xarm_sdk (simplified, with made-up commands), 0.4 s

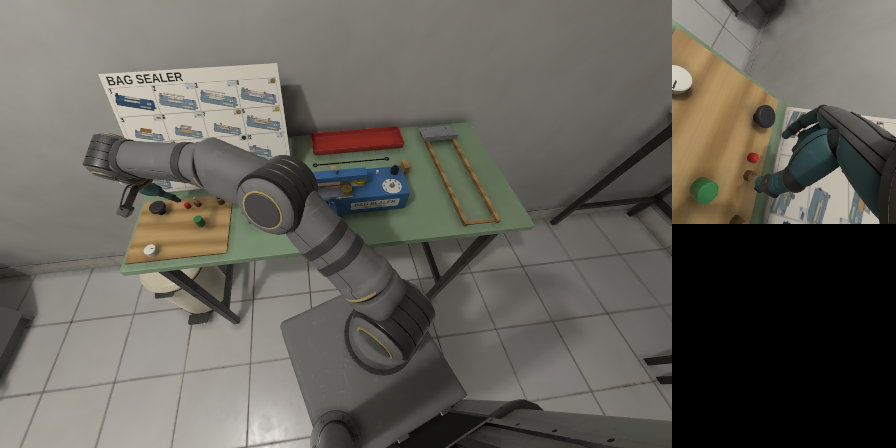R 550 335 870, 9 -36 -93, 76 63 -17, 39, tips 13 4 105, 13 74 105, 6 37 62. Base. Head -25 57. Camera 3 130 1374, 49 -23 -84, -42 -91 0
arm.set_servo_cartesian([549.9, 335.1, 869.5, -169.7, 19.4, 133.2])
arm.set_gripper_position(406)
arm.move_thumb(12.7, 4.3, 104.6)
arm.move_index(12.8, 74.3, 105.0)
arm.move_middle(5.5, 36.7, 61.9)
base.move(0.0, 0.0, 0.0)
head.move(-25.0, 57.1)

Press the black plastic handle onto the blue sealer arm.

arm.set_servo_cartesian([575.0, 370.6, 846.8, -177.7, 6.2, 118.1])
arm.move_thumb(12.9, 4.4, 104.6)
arm.move_index(12.9, 74.4, 105.0)
arm.move_middle(5.5, 36.7, 62.0)
base.move(0.1, 0.0, 0.0)
